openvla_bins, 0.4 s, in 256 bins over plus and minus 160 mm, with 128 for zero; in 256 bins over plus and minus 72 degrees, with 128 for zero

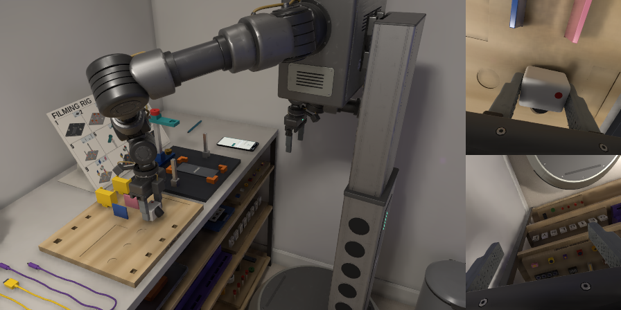R 247 -47 1493, 2 88 48, -51 42 -75, 110. L -236 163 1098, 2 88 48, 42 -44 79, 51. Base. Camera 703, -2 -88 -48

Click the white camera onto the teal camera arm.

128 128 128 128 128 128 255 128 124 126 128 128 128 91 128 128 128
